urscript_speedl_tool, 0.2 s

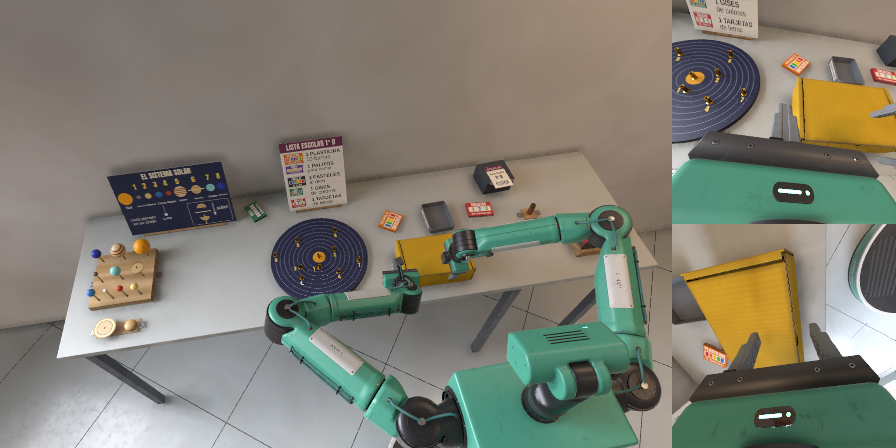R 341 1300 742, -3 98 21, 14 21 -97, 73. L 152 1259 723, -8 53 84, 100 2 8, 0. Base. Camera 1414, -3 81 58, 100 4 0

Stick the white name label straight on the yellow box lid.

speedl(in_tool([0.178, -0.165, -0.006, 0.30, 0.02, 0.01]), a=5) # right
rq_move(126) # right
speedl(in_tool([0.035, 0.033, 0.061, -0.15, -0.60, 0.29]), a=5) # left
rq_move(255) # left
set_base([0.000, 0.000, 0.00])
